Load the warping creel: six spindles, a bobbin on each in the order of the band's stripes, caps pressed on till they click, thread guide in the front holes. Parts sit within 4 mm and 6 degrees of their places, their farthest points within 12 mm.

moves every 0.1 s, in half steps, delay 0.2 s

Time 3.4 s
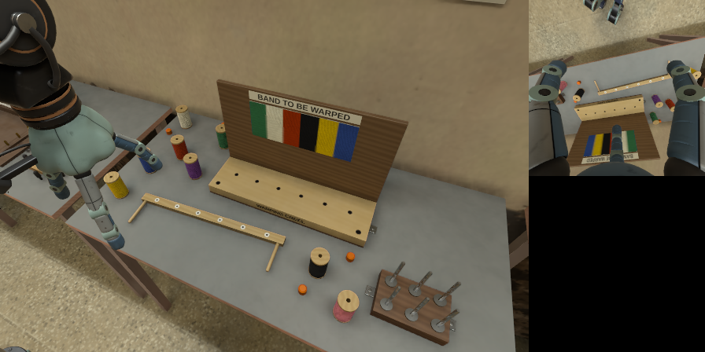C547 R440583319500600500460500592142t500418647i571541647m429541647e409547243

hold
B502500503
B507501512
B514503524
B520505536
B526506547
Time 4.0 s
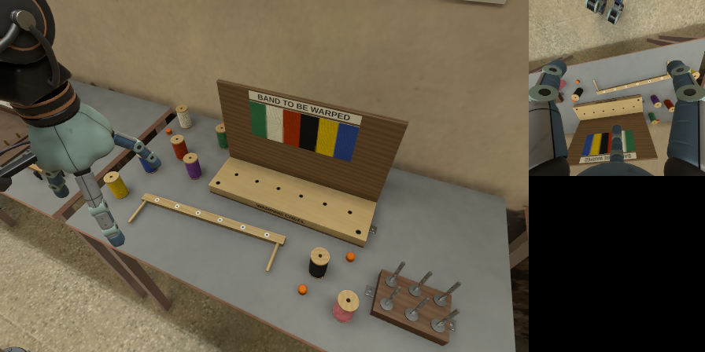C547 R440582322500600501457500590142t500418647i571541647m429541647e412547245

B532507556
B537508564
B540510571
B542511575
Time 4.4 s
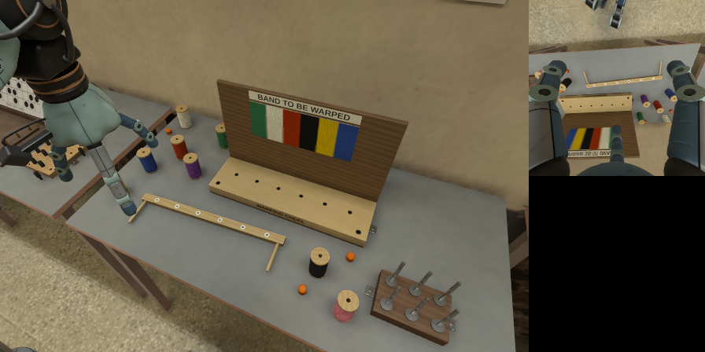C547 R437582335500600501443500582142t500418647i571541647m429541647e422547255

B543511576
B544511578
B542511575
B541510573
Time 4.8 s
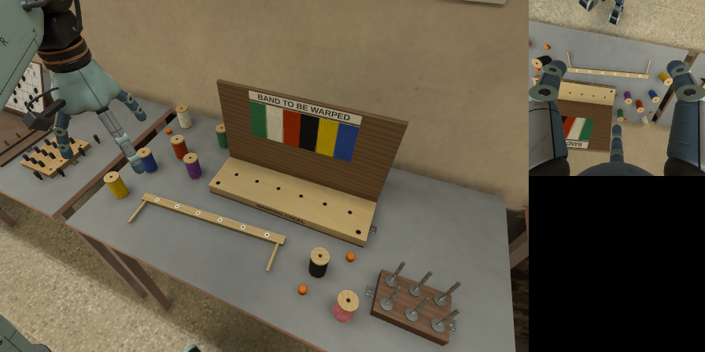C547 R429583355500600501424500565142t500418647i571541647m429541647e433547271

B537509567
B534508562
B529507551
B524505542
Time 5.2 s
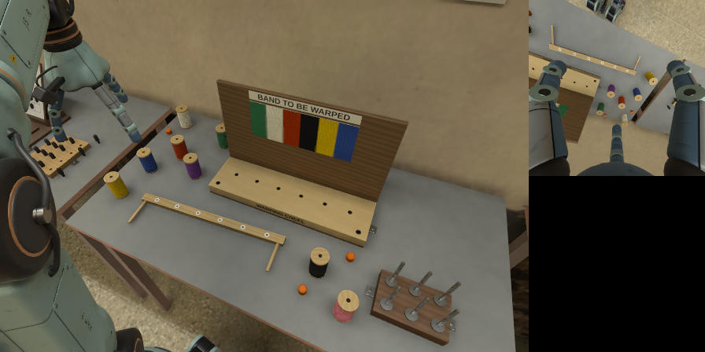C547 R420583367500600500414500550142t500418647i571541647m429541647e440547288

B517503530
B510502518
hold
hold
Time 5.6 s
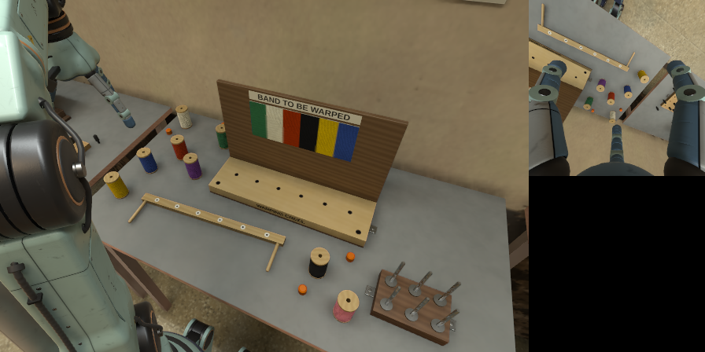C547 R414583373500600500409500541142t500418647i571541647m429541647e442547296

hold
hold
hold
hold
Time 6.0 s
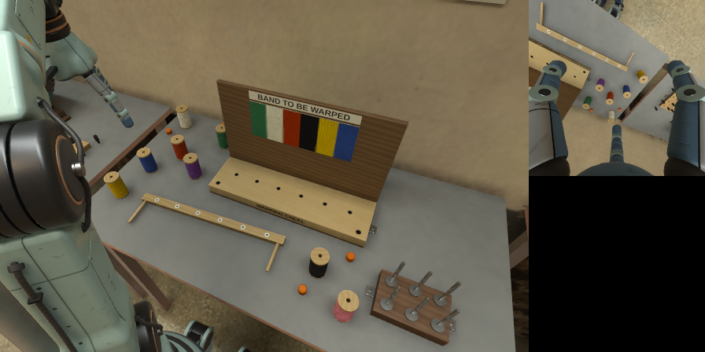C547 R414583373500600501409500542142t500418647i571541647m429541647e442547296

hold
R529506500t500507500i494497500m506497500
R561512502500502500500t500512500i490494500m510494500
R586520499500512500500t500511500i490494500m510494500
R596528497500520500500t500509499i491495499m509495499
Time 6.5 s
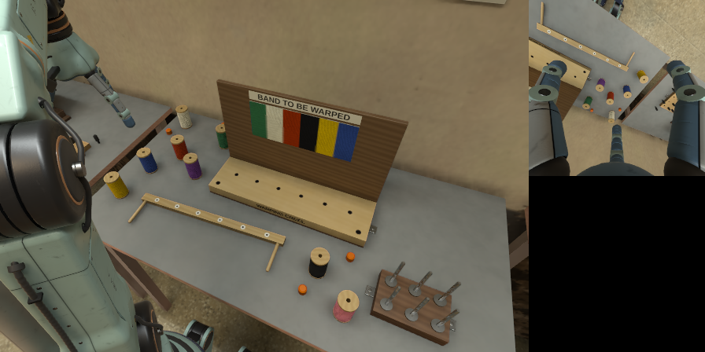C547 R418583373500600501409500542140t500422647i567539647m433539647e442546294

R602532492500526500500t500506500i491495500m509495500
R602532488500528498500t500505500i490495500m510495500
R603534484500530498500t500505500i490494500m510494500
R602534482500530498500t500507500i490494500m510494500
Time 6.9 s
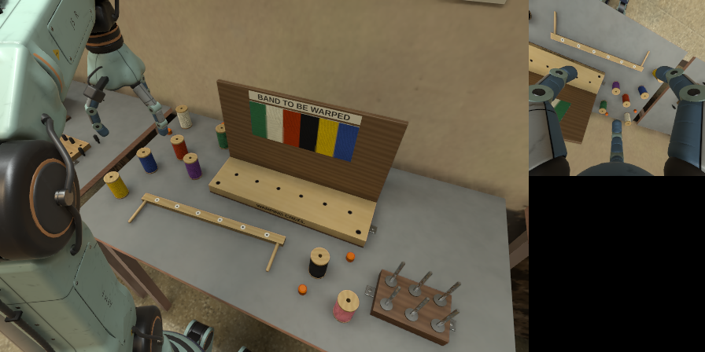C547 R441590372499600501418499557110t500435647i554531647m446531647e441546287

R602534478498530498500t500508500i490494500m510494500
R599532475498530498500t500508500i490494500m510494500
R600532471500530498500t500508500i490494500m510494500
R598532469500530498500t500508500i490494500m510494500
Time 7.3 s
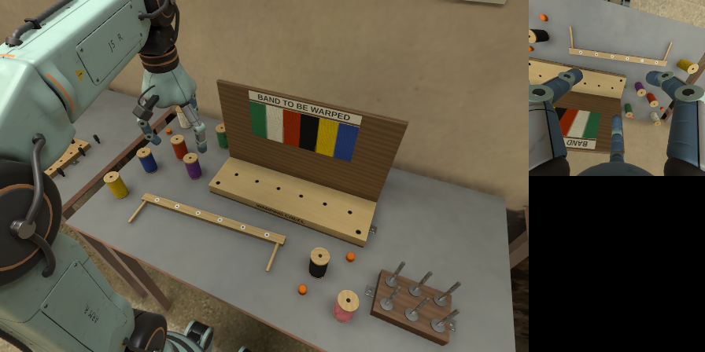C547 R463597367499600500433499574086t500443647i542524647m458524647e437545286

R597532465498530498500t500509500i489494500m511494500
R597534463498530498500t500511500i489494500m511494500
R596534460498530498500t500512500i489494500m511494500
R594532458498530498500t500512500i495497500m505497500
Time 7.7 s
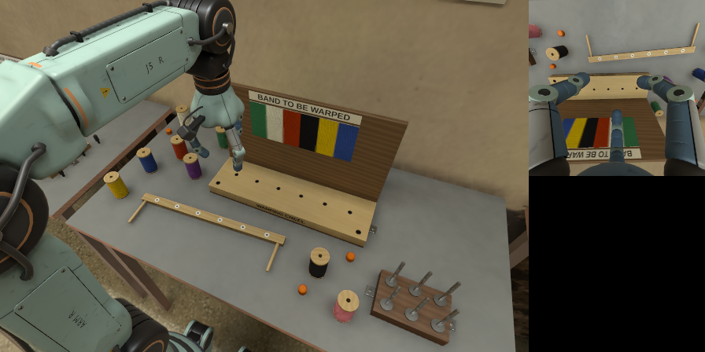C547 R481603361499600501448499586064t500452647i532518647m468518647e435546289

R592532458498530498500t500512500i495497500m505497500
R593532454498528498500t500512500
R592532451498530498500t500506498i490494496m510494496
R590532451500530498500t500504500i499499500m501499500
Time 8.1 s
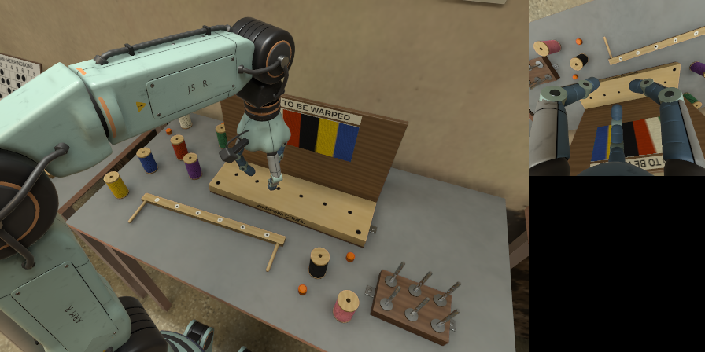C547 R504611350500600500471500596040t500469647i523514647m477513647e438546295

R590534451500528498500t500502500
R590534447498530500500
R588532447498530500500
R586534446498530498500i501501500m499501500
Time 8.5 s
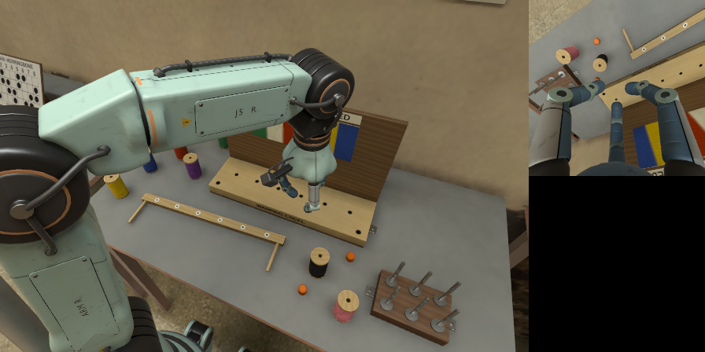C547 R523618339499600501493499600034t500473647i521512647m479512647e447548301

R586536446498530498500
R587536444498530500500
R587536444498530500500
R585534446498528498500
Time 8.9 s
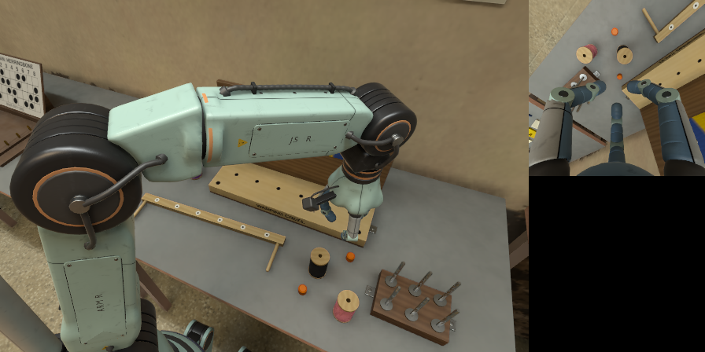C547 R539624329499600500512500599035t500474647i522513647m478513647e460552303

R583536445500528498500
R583538445500528498500
R583538443498522498500
R580538447498514498500
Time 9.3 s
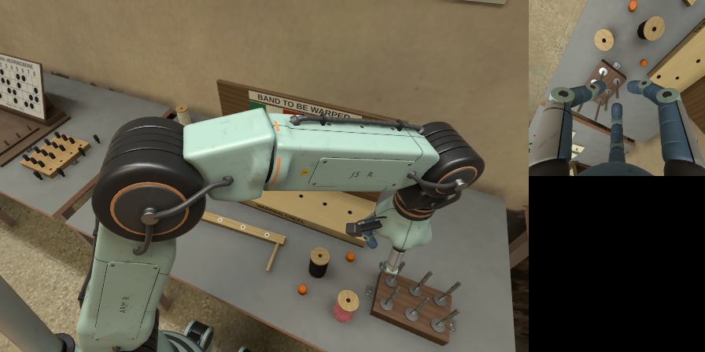C547 R558632317499600500533500594036t500474647i522513647m478513647e476558303

R568534457500508500500
R549528469
R526516483
hold
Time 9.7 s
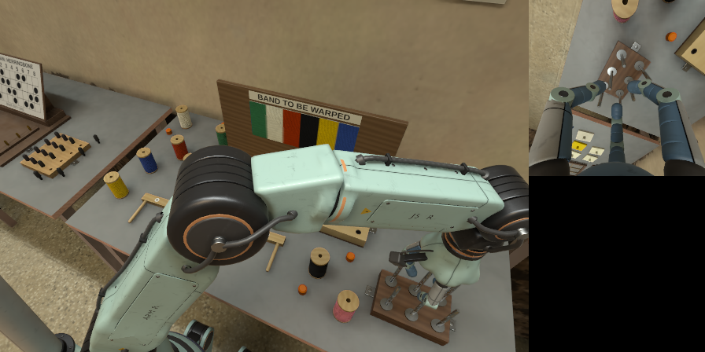C547 R574639307499600500542500591036t500474647i522513647m478513647e490566300

R500500500
R500500500
R500504500t500506500i495497500m505497500
R500526500498500498500t500512500i489494500m511494500
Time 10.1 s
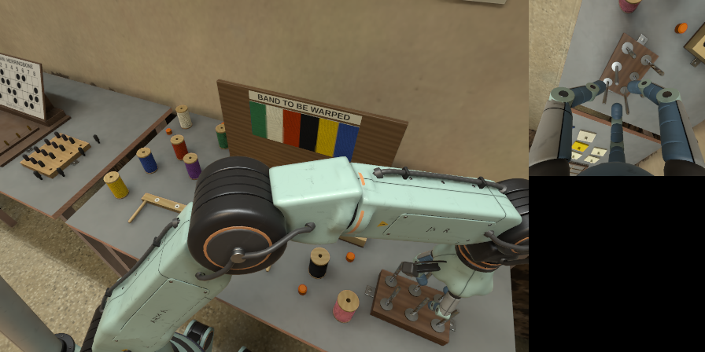C547 R576641305499600500542500591036t500474647i522513647m478513647e491567299

R498552500t500512500i489494500m511494500
R498560500t500507500i494496500m506497500
R500558500t500504498i494496497m506496497
R500544500t500504500i497498500m504498500
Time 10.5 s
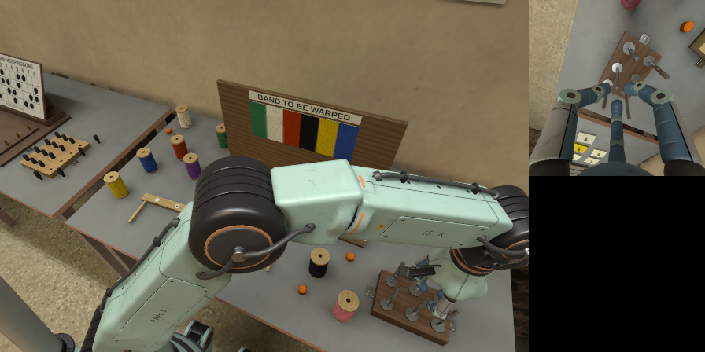C547 R576648305500600499542500591015t500485647i513508647m487508647e492568300

R500528500t500503499i495497498m505497498
R500512500t500507497i491495495m509495495
Rt500501500i498499499m502499499
Rt500505498i494496497m506496497
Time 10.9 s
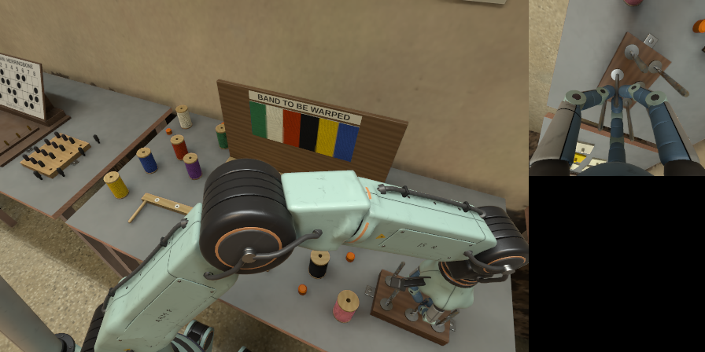C547 R576656305500600499542500591006t500489646i509505646m491506646e493569300

Rt500509496i489494494m511493494
Rt500510494i487492492m513492492
Rt500509495i488493493m512493493
Ri489494493m510494493
Rt500508496i490494494m510494494
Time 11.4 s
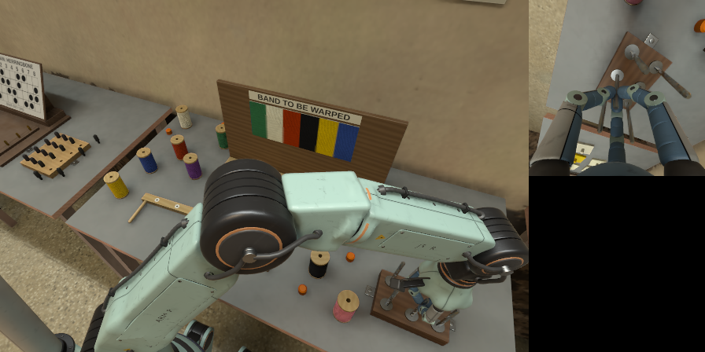C547 R576657305500600499542500591003t500490645i508505645m492505645e493569300

hold
hold
R500468500
R500434502
R497412505
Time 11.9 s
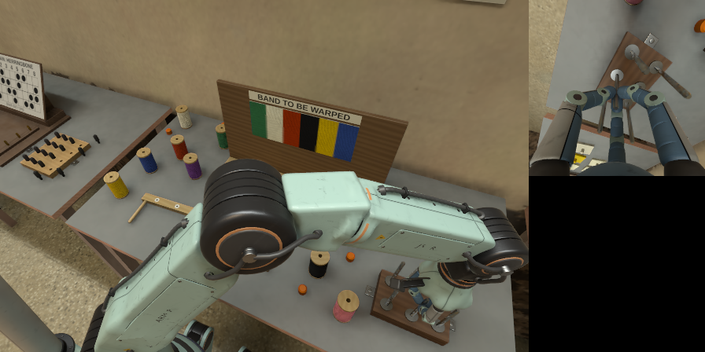C547 R576654305500600499542500591003t500490645i508505645m492505645e493568300

R494404511
R485404525
R471414543
R457436561
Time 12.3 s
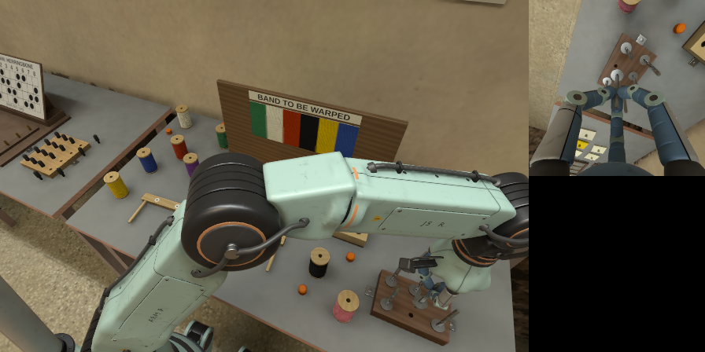C547 R574634308501600499542500591003t500490645i508505645m492505645e488565300

R446460573
R440482582
R438496585
R437506581
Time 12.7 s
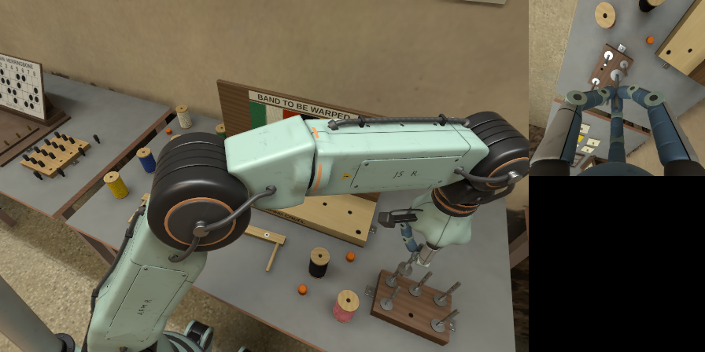C547 R561624325501600499542500591003t500490645i508505645m492505645e478560305

R434512583
R437518579
R437522579
R435522581
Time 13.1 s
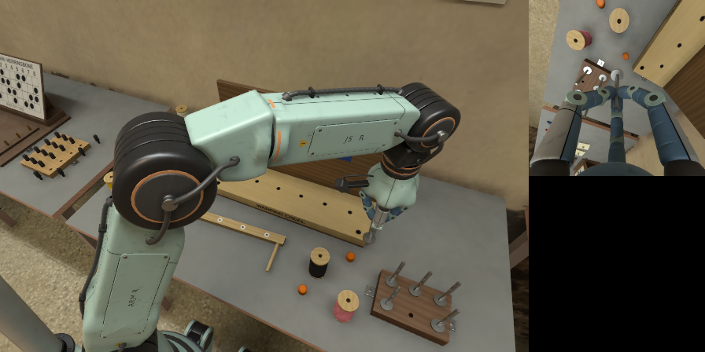C547 R549627341501600499542500591003t500490645i508505645m492505645e469556309

R433522578502498500500
R433524576
R433526576
R435524579
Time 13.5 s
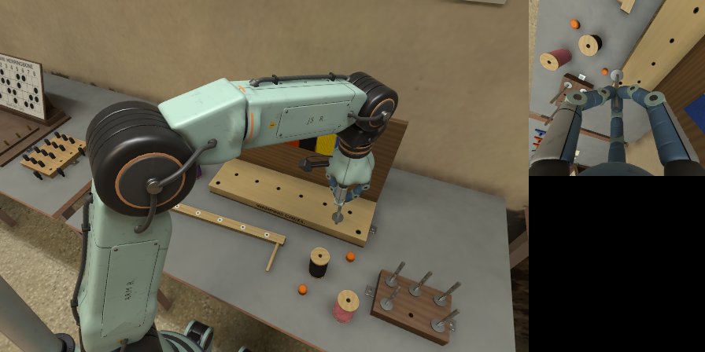C547 R535632358501600500541500591003t500490645i508505645m492505645e463555312

R435524579
R433524576
R433524578
R435524579
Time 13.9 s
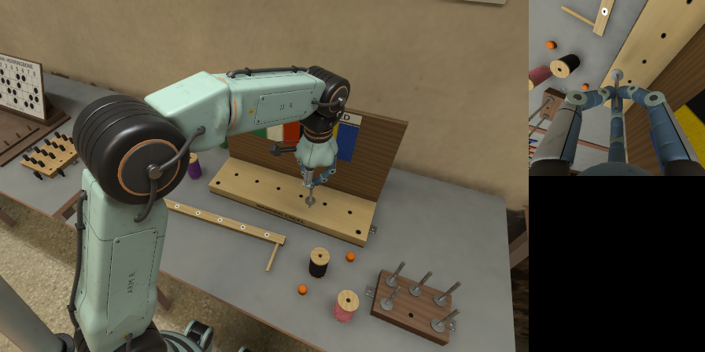C547 R520638375501600500541500591003t500490645i508505645m492505645e460556316

R439526577
R452524564500500500500
R466522548
R483512525
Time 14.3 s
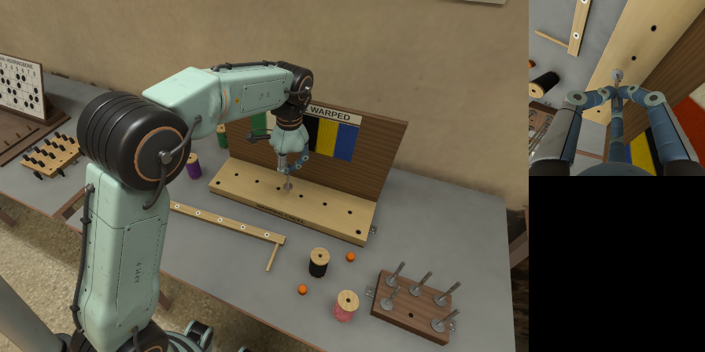C547 R507644392501600499542500591003t500490645i508505645m492505645e459559323

R494504509
hold
Rt500509495i491493494m509493494
hold
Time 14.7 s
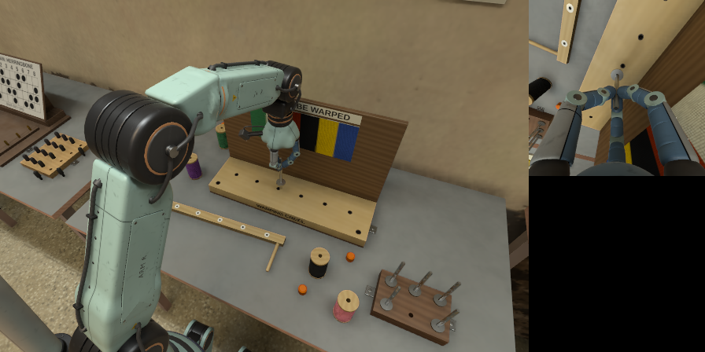C547 R505645394501600500542500591003t500490645i508505645m492505645e459560325

hold
R493504513500500502500
R489508524
R492508521
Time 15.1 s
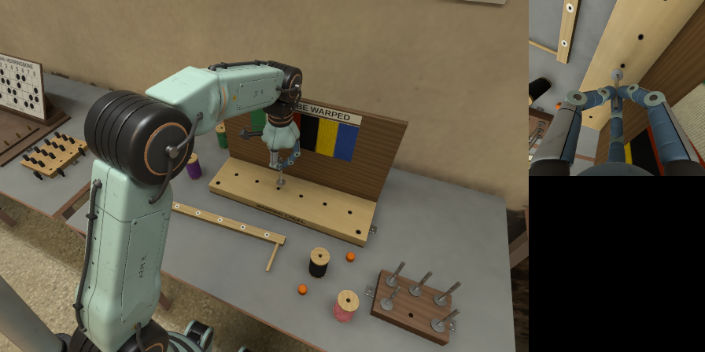C547 R505645396500600500542500591003t500490645i508504645m492504645e459560326

R496506507
R498508500
R500510500
R500510500
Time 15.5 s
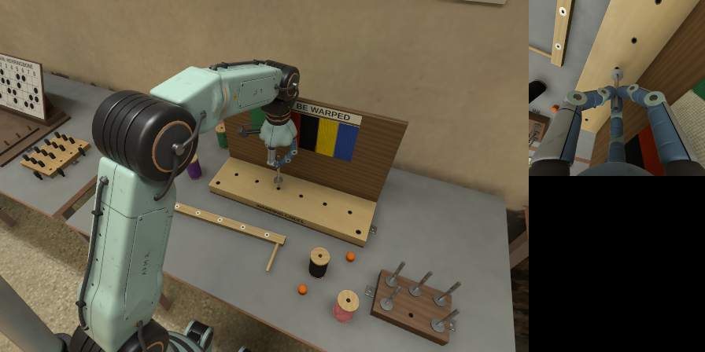C547 R504647397500600499542500591003t500490645i508504645m492504645e459561328

R500508500
R500508500
R500508500
hold
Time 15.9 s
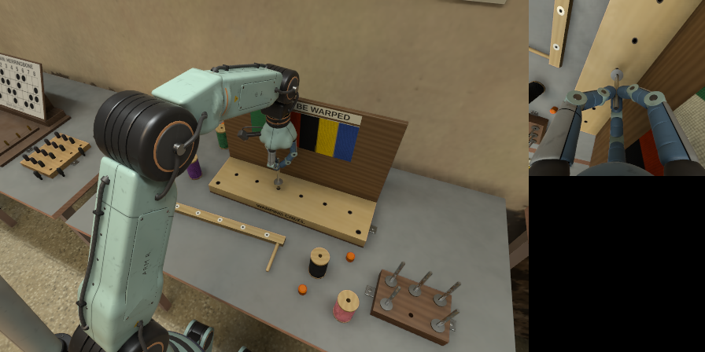C547 R504649398500600499542500591003t500490645i508504645m492504645e460562328

hold
R500512500t500511494i487492492m512492492
R500524500t500514492i485490489m515490489
R500532500i484490489m516490489
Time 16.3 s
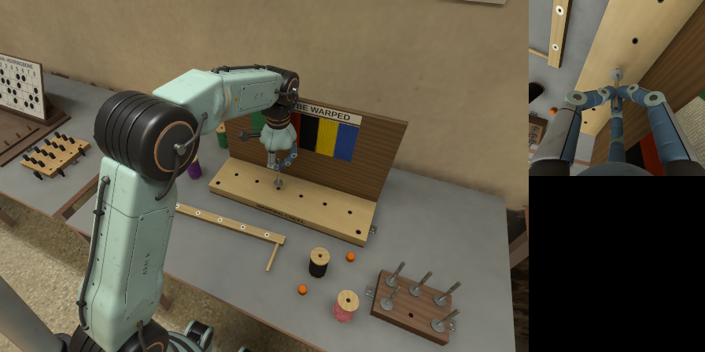C547 R504650398500600500542500591003t500490645i508504645m492504645e460562328

R500534500498500502500
R500530500
R500524500
hold
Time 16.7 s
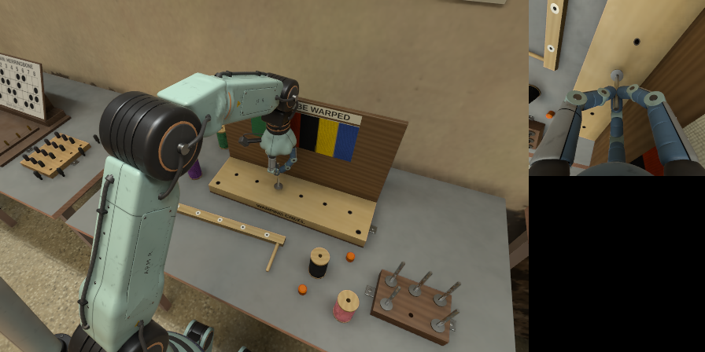C547 R504655398500600499542501591002t500490645i508504645m493504645e461563330

hold
R500508500
hold
Rt500511494i488492493m511493493
R500506500t500504498i496497498m504497498
R500504500t500499500i501500500m499500500
Rt500497500i503502500m497501500
R500500500t500495500i504502500m496502500
R500470500t500485500i513508500m487508500
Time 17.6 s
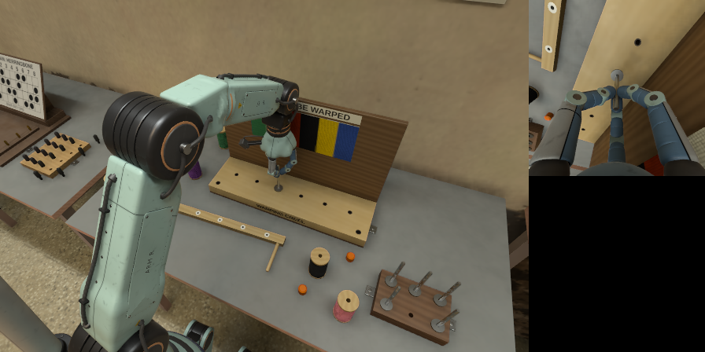C547 R504656398500600499542501591005t500489645i509505645m491505645e461563330

R503438496t500487501i512507501m487508501
R519426477t500491501m490506501
R539432459
R557448440m499501501
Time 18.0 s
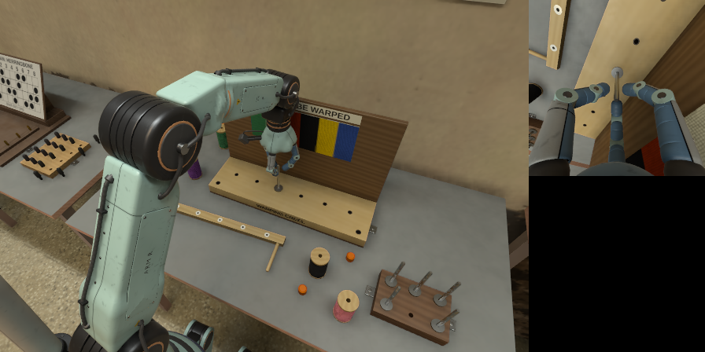C547 R504647397500600499541501591031t500476646i520511646m480511646e460561327

R567464430500500500500
R571478423
R571486421
R569492420
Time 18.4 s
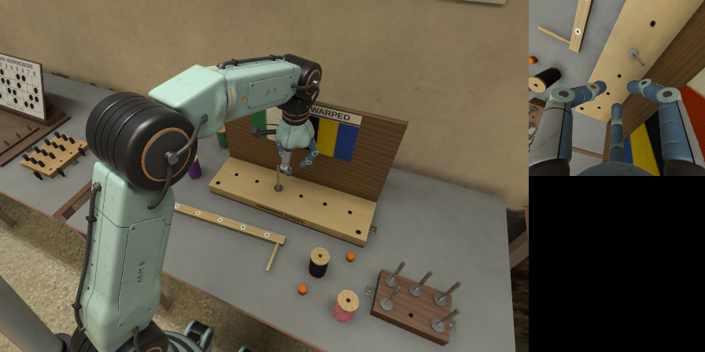C547 R517637383499600499542501591035t500474646i522512646m478513647e462558320

R569496420500500498500
R569502420
R570506418
R570508418
